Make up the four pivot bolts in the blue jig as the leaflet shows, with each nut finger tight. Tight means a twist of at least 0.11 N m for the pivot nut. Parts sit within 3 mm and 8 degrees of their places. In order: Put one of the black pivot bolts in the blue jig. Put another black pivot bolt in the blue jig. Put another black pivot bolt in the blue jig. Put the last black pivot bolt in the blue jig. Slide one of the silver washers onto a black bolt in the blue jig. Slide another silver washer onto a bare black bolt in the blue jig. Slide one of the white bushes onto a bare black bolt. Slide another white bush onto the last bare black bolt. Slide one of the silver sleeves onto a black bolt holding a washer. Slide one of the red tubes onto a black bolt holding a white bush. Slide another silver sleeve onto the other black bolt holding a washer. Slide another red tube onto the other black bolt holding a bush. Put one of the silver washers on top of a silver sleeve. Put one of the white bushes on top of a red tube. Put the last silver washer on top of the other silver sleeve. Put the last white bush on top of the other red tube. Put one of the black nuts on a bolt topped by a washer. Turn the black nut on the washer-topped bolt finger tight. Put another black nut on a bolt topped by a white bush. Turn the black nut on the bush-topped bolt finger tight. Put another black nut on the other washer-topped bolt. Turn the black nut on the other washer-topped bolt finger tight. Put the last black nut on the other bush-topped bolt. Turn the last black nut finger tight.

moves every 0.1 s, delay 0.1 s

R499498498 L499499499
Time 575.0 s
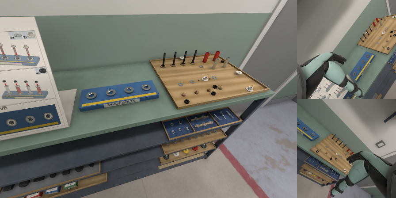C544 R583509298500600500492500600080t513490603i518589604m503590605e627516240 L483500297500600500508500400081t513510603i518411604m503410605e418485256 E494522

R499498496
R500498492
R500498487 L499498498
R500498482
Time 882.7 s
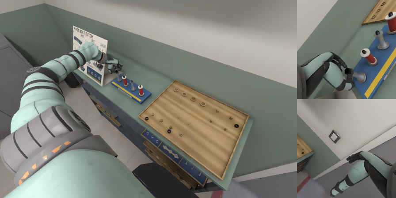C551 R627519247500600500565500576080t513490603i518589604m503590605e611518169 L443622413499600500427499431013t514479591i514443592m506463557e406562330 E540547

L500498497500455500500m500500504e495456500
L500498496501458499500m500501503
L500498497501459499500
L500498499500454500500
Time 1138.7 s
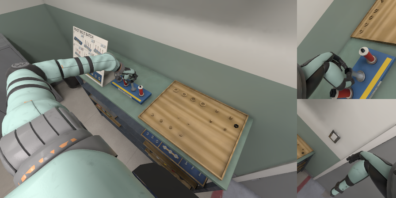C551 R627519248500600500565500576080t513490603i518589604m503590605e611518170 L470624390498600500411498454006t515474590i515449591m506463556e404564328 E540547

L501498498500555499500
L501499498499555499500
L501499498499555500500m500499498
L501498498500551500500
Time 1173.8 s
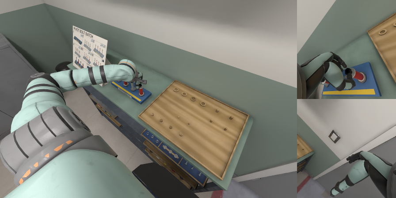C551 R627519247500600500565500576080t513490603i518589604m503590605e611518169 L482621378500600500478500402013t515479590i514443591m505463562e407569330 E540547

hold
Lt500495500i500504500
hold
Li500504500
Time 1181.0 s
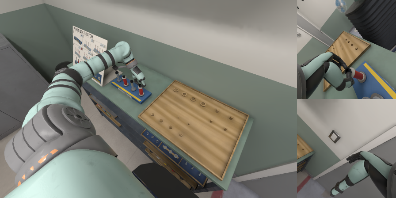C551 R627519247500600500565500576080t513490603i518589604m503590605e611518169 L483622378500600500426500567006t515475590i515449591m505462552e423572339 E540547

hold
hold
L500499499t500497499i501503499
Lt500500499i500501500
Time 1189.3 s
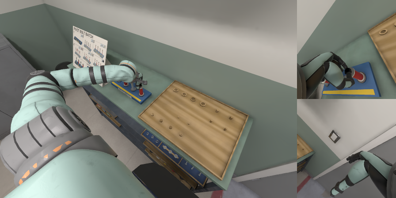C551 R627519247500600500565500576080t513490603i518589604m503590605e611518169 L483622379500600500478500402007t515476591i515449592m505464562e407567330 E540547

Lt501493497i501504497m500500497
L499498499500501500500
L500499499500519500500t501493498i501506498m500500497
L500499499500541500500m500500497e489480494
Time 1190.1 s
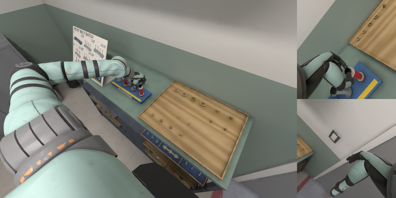C551 R627519248500600500565500576080t513490603i518589604m503590605e611518170 L483622378498600499416498446005t515474590i515449591m505464556e404558330 E540547

L501499500500550499500m500500498
L501498498500552499500
L501498498499554499500
L501499498499555500500
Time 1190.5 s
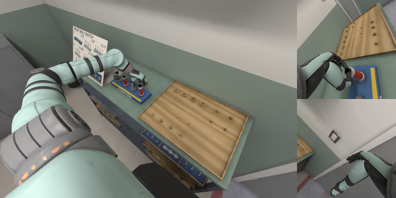C551 R627519248500600500565500576080t513490603i518589604m503590605e611518169 L483622379499600500402499520005t515474590i515449592m506464554e414570335 E540547

L501499498500547500500m500499499
L500498499500525500500
hold
hold
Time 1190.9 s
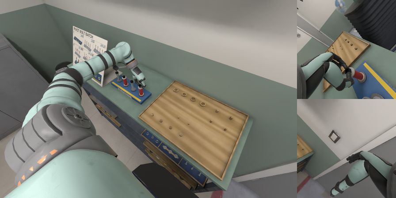C551 R627519247500600500565500576080t513490603i518589604m503590605e611518169 L483622378500600500426500567006t515474590i515449592m505463553e423572340 E540547

hold
Lt501496498i501504498
Lt500499500i500501500
Lt500501500i500499500
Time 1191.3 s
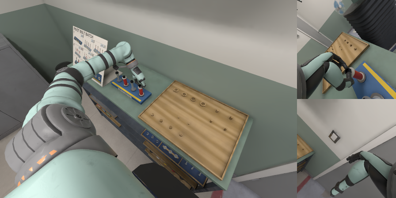C551 R627519247500600500565500576080t513490603i518589604m503590605e611518169 L483622378500600500426500567006t515474590i515449592m505463553e424572340 E540547

Lt500502500i500498500
Lt500502500
Lt500503500i500497500
Lt499503500i499497500
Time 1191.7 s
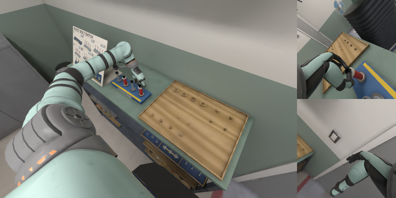C551 R627519247500600500565500576080t513490603i518589604m503590605e611518169 L483622378500600500426500567009t515477590i515447592m505463553e423572340 E540547

Lt499501500
Li499498500m500501504
Lm500500505
L500499499500494500500m500500505
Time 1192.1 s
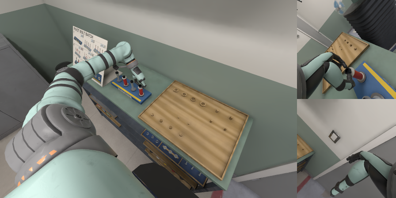C551 R627519247500600500565500576080t513490603i518589604m503590605e611518169 L483622378500600500426500567012t514478591i514444592m505463555e423572340 E540547

L500499499500473500500m500500505
L499499499500454500500m500500505
L498498499501447500500
L498498500501446500500
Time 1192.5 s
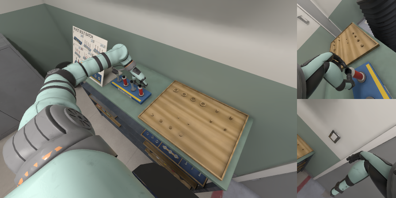C551 R627519247500600500565500576080t513490603i518589604m503590605e611518169 L483623378498600499403499525012t514478591i514443592m505463561e411568333 E540547

L499498500501448499500
L500498500501450499500
L501499498500453499500e493482496
L500499498500455499500e497509496
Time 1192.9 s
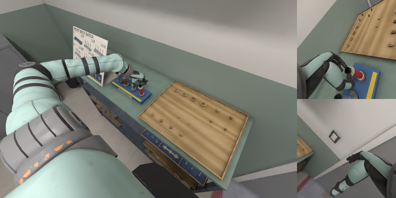C551 R627519248500600500565500576080t513490603i518589604m503590605e611518170 L483623379498600499414498449012t514478591i514443592m505463562e405556330 E540547

L499498499501452499500
L498497500502448499500
L499496501502460500500
L500497500502482500500
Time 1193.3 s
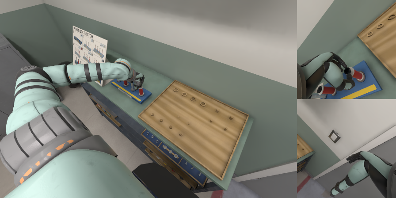C551 R627519247500600500565500576080t513490603i518589604m503590605e611518169 L483622378501600499470499405012t514478591i514443592m505463562e407566330 E540547

hold
hold
hold
hold
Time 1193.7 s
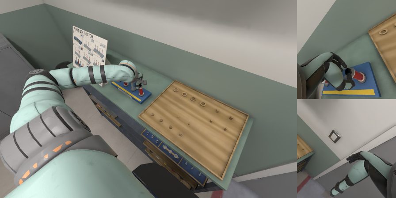C551 R627519247500600500565500576080t513490603i518589604m503590605e611518169 L483622379501600500478500402012t514478591i514443592m505463562e407566330 E540547

Lt501497500i501504500
Lt501495500i501506500
hold
Li500506500
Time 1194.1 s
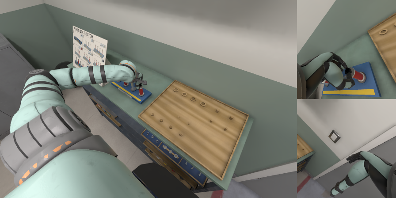C551 R627519247500600500565500576080t513490603i518589604m503590605e611518169 L483622379501600500478500402007t514475591i515448592m505463562e407566331 E540547

Lt500501500i500502499
Lt500498498i501504497m500500499
Lt500495497i501506496m500500497
Lt500494497
L500499499500505500500t501493497i501507497m500500497
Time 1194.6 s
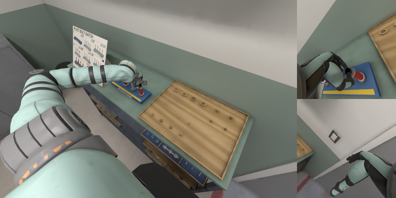C551 R627519247500600500565500576080t513490603i518589604m503590605e611518169 L483622379501600500478500402006t514475590i515449591m506463560e407566330 E540547

L500499499499525501500m500500497
L500500499499544501500
L500499499500549499500m500500497e493477497
L499499500500547499500
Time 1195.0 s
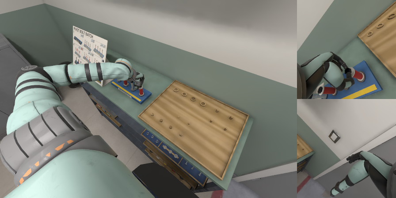C551 R627519247500600500565500576080t513490603i518589604m503590605e611518170 L483622378498600499437498422006t515475590i515449591m506463557e404558329 E540547

L499499501500547499500
L500499501500548499500m500500498
L501498500500550499500
L501498498500553499500
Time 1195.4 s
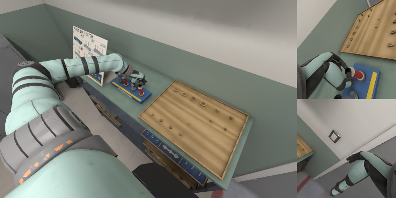C551 R627519247500600500565500576080t513490603i518589604m503590605e611518169 L483622379498600500401498484006t515475590i515449591m506463555e408563332 E540547

L501499498499554499500m500499498
L501499498499555500500
L501498498500543500500
L501498499500520500500
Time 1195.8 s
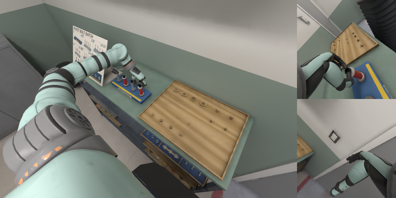C551 R627519247500600500565500576080t513490603i518589604m503590605e611518169 L483622378500600500420500560006t515474590i515449591m506462553e422571339 E540547

hold
L499498498500501500500
hold
hold
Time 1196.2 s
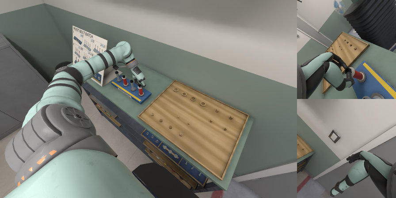C551 R627518247500600500565500576080t513490603i518589604m503590605e611518169 L483622378500600500426500568006t515475590i515449592m506462552e423571340 E540547

Lt500496499i501504499
Lt500499500i500501500
Lt500501500i500499500
Lt500502500i500498500
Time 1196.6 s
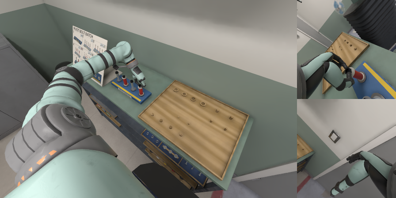C551 R627519247500600500565500576080t513490603i518589604m503590605e611518169 L483622378500600500426500568007t515475590i515449592m506462552e423571340 E540547

Lt500503499i500498499
Lt500503500i500497500
Lt500503500
Lt499501500i499496500m500501502
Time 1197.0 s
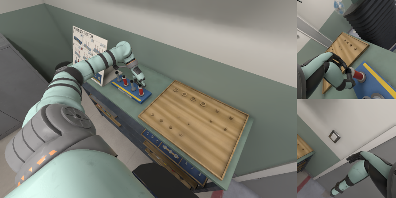C551 R627519247500600500565500576080t513490603i518589604m503590605e611518169 L483622378500600500426500568012t515479590i515446592m506462552e423571340 E540547

L500498499500490500500m500501505
L500499499500468501500
L498499499500451500500m500500505
L498498500501446499500m500500505
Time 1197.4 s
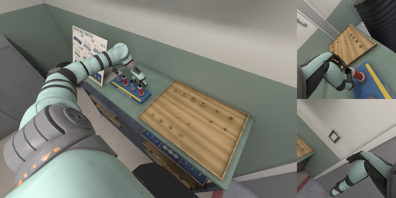C551 R627519247500600500565500576080t513490603i518589604m503590605e611518169 L483622378499600500405499530013t514479590i514443592m506463557e414569335 E540547

L498498500501447500500m500500505
L499499500500450500500
L500499499501452499500
L500499498501455499500e493486495
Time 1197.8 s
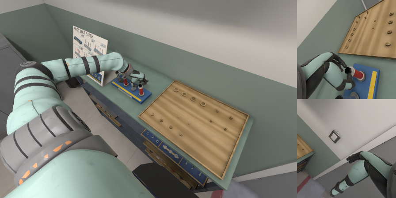C551 R627519247500600500565500576080t513490603i518589604m503590605e611518170 L483622379498600499411498454013t514479590i514443592m506463562e405555331 E540547

L501498498500457498500e496512495
L499498499501454499500
L498498500501449500500
L499497501502460500500
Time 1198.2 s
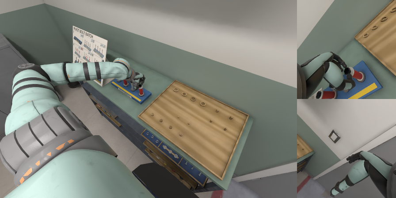C551 R627519247500600500565500576080t513490603i518589604m503590605e611518169 L483622378500600498463498407013t514479590i514443592m506463562e406563330 E540547

L500497500502482500500
hold
hold
hold
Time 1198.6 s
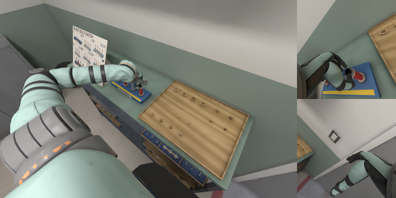C551 R627519247500600500565500576080t513490603i518589604m503590605e611518169 L483622379501600500478500402013t514479590i514443592m506463562e407566331 E540547

hold
Lt500497501i500503500
Lt501495501i501505500
Li501505500
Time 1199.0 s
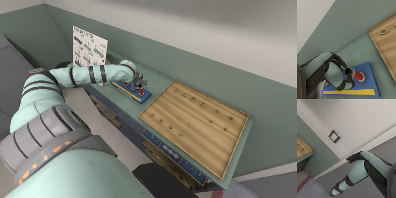C551 R627519247500600500565500576080t513490603i518589604m503590605e611518169 L483622379500600500478500402010t514477591i514445592m506463562e407566331 E540547

Lt500497500i500505500
Lt499503500i500505500
Lt499501499i500502499
Lt500498498i501503498m500500498
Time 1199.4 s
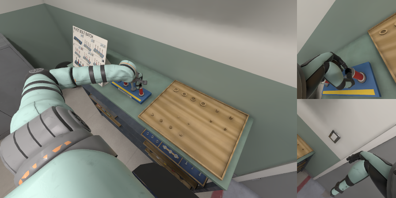C551 R627519247500600500565500576080t513490603i518589604m503590605e611518169 L483622379500600500478500402008t514477591i515449592m506463562e407566331 E540547

Lt501493497i501504497m500500497
L500499499500505500500
L500499499500525501500t501493497i501506497m500500497
L500500498499544501500m500500497
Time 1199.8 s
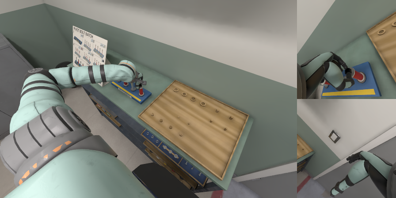C551 R627519247500600500565500576080t513490603i518589604m503590605e611518169 L483622379499600499462499408006t515475590i515449591m506463559e406563330 E540547

L500499498499549500500t501493498e493477497
L499499500500547499500m500500497
L499499501500546499500
L500499501500547499500
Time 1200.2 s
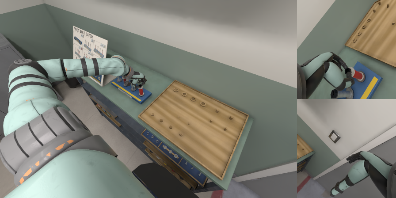C551 R627519247500600500565500576080t513490603i518589604m503590605e611518170 L483622379498600500410498457006t515475590i515449591m506463556e405557330 E540547

L501499500500549499500m500500498
L501499498500552499500
L501499497499554499500
L501499498499555500500m500499498
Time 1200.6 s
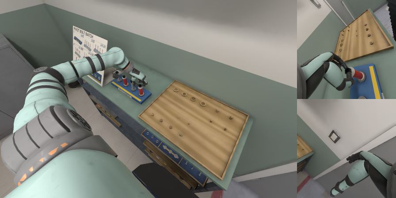C551 R627519247500600500565500576080t513490603i518589604m503590605e611518169 L483622378500600500405499533006t515474590i515449591m506463554e414569335 E540547

L501498498500545500500
L500498499500523500500
hold
hold
